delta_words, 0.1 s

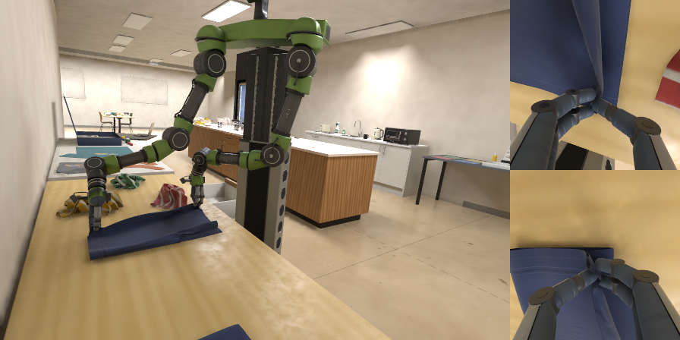R -555 470 965, 6 97 -25, -56 24 79, 0, tips 0 -5 140, 12 8 144, -12 9 144. L -251 463 1292, 7 97 -25, -58 24 78, 0, tips 0 5 140, 12 -8 144, -12 -7 143. Base. Camera 1309, 2 21 98, 100 -7 0

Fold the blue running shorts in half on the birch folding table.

R left 3 down 6 away 4 tipnear 1 open 1t500516491i500484493m500484493 L left 6 down 13 away 9 cw 1 tipright 2t500485491i500514493m500514493 B500500500
